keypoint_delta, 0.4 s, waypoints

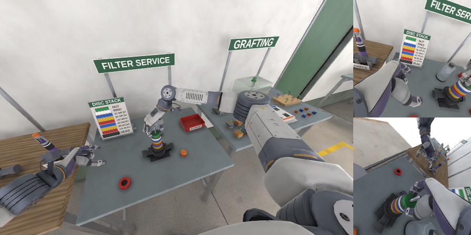R -111 464 417, 1 100 0, -88 0 -48, 34, tips 15 22 124, 24 72 125, 5 72 126, -10 43 56, -22 42 51. L -332 459 283, 59 64 48, 63 0 -77, 50, tips 15 -2 124, 15 -92 125, 6 -43 74, -10 -40 66, -22 -39 59. Base. Camera 649, 0 65 76, 100 0 0

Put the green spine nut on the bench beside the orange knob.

R500498500473501507526501492t501522494i499487497m500487496r500500500l501498501 L501500499499501500499500501t500500500i500499500m500500500r500500499l500500500 B500501500
